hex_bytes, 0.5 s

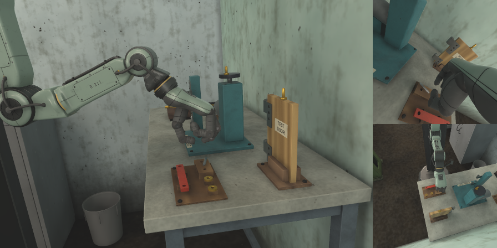R 12 258 692, 1 100 -7, 100 -1 0, 5, tips 22 39 129, 24 73 130, 8 52 90, -13 48 80. Camera 339, -2 27 96, 100 8 0

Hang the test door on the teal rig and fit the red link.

76682188C8228CDA06F58800800800800800800800800800800800800
